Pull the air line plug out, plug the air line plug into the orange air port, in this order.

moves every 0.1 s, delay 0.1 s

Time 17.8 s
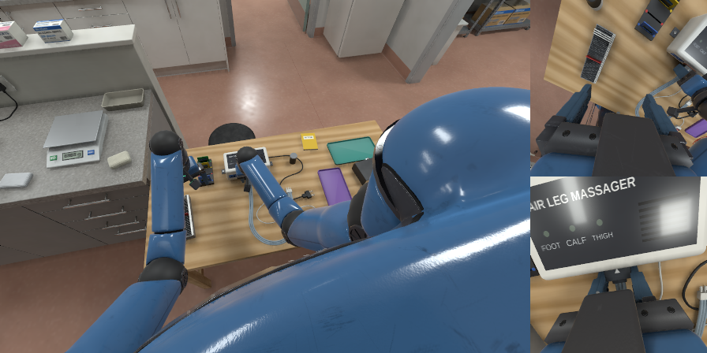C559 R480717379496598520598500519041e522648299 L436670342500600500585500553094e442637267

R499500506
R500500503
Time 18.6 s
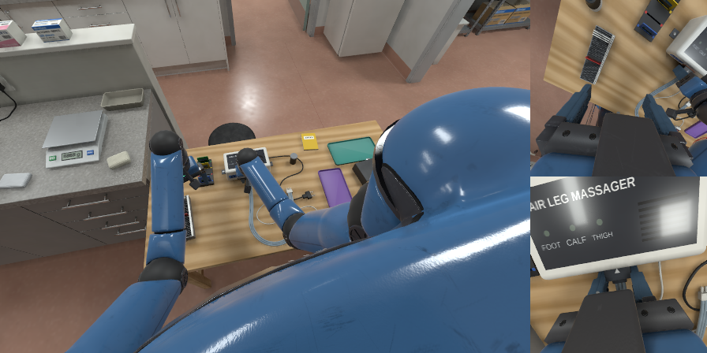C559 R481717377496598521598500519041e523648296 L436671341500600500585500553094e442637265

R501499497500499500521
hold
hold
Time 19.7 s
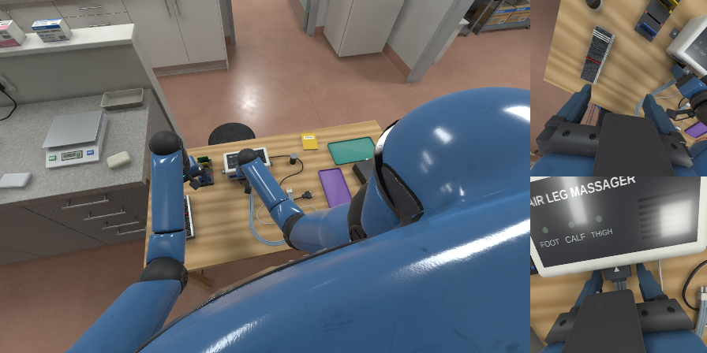C559 R481717377495598521598500520062e523648296 L436671341500600500585500553094e442637265

hold
R501487497
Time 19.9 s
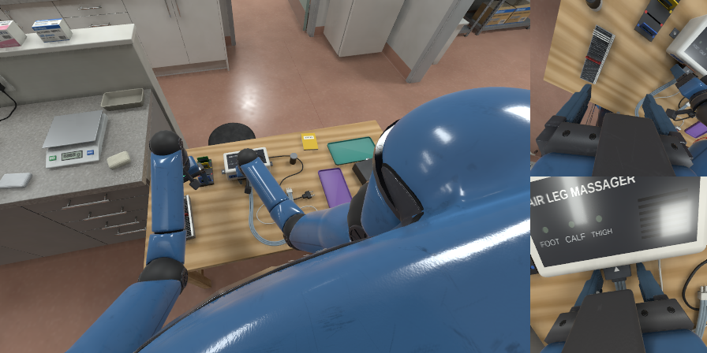C559 R481717377495598521598500520062e523648296 L436671341500600500585500553094e442637265

R501473493
R502463489
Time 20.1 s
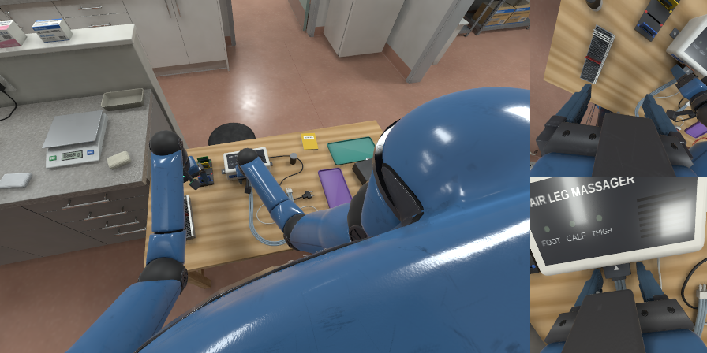C559 R481715376495598521598500520062e524649295 L436671341500600500585500553094e442637265

R503458486
R503462486
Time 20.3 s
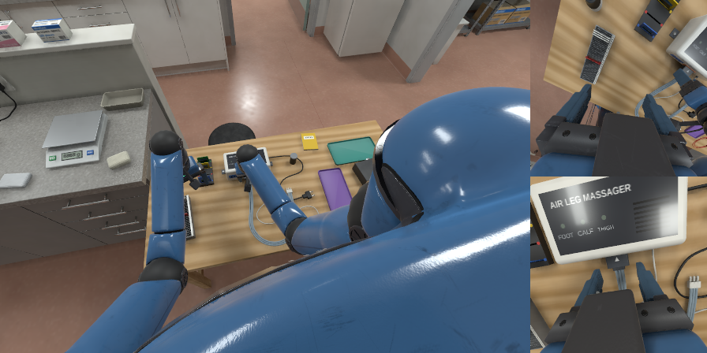C559 R481707374495598522598500520062e525649292 L436671341500600500585500553094e442637265

R503471488
R502480492
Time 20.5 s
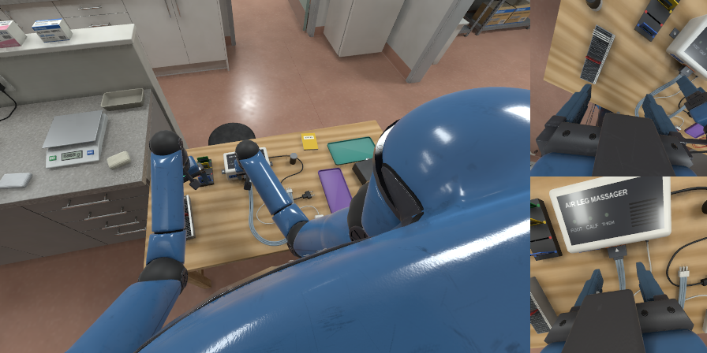C559 R482698371495597522598501520062e526650290 L436671341500600500585500553094e442637266

R501488495
hold
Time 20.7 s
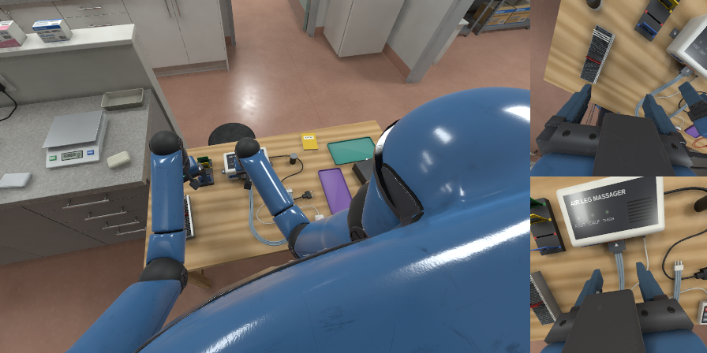C559 R482693369495597522598500520062e526650290 L436671341500600500585500553094e442637266

R500499499
hold
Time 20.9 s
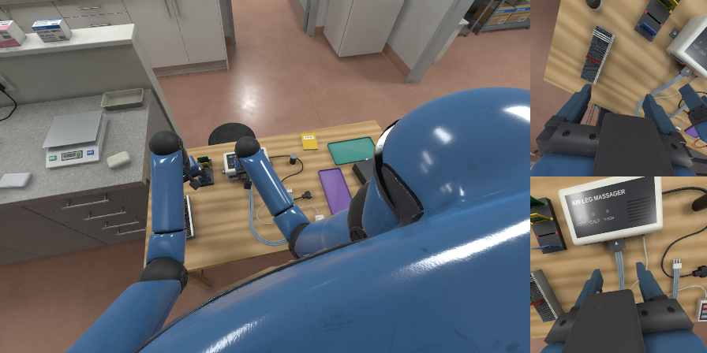C559 R482692368495598521598500520062e526650289 L436671341500600500585500553094e442637265

hold
hold
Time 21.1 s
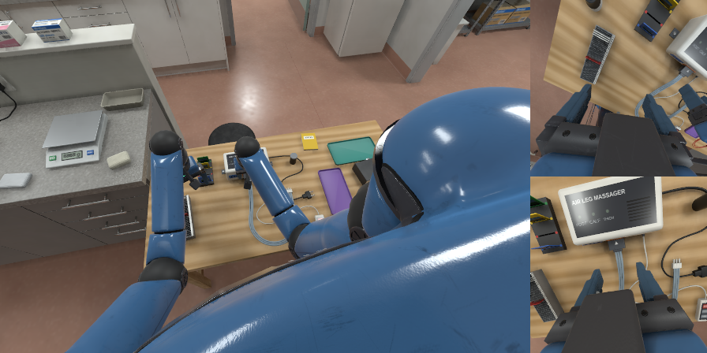C559 R482692368495598521598500520062e526650289 L436671341500600500585500553094e442637265

hold
hold
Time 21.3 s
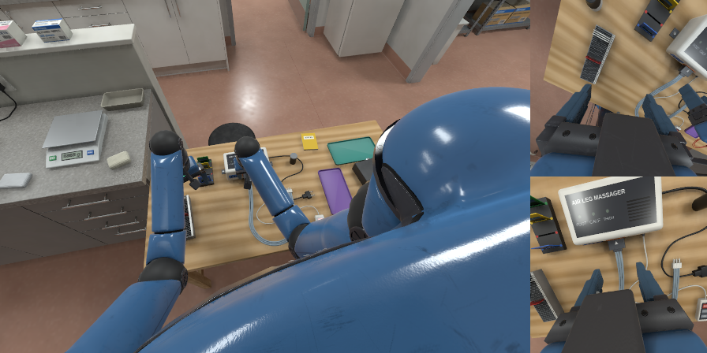C559 R482692368495598521598500520062e526650289 L436671341500600500585500553094e442637265

hold
hold
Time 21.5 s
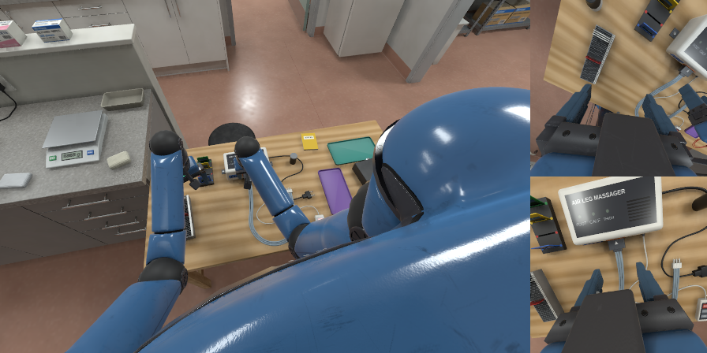C559 R482692368495598521598500520062e526650289 L436671341500600500585500553094e442637265

hold
